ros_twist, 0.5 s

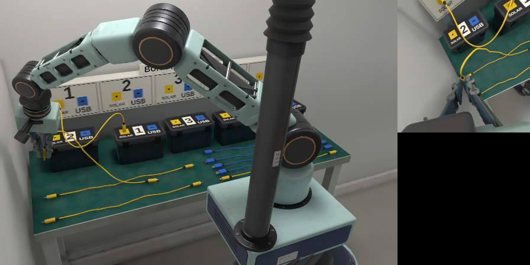R 433 521 191, 39 5 -92, -24 -96 -15, 10. Camera -530 473 795, 78 -35 -52, -39 -92 4

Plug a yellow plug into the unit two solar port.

twist: {linear: {x: 0.254, y: -0.047, z: -0.050}, angular: {x: -0.33, y: -0.34, z: 0.32}}
gripper: {position: 0.000}
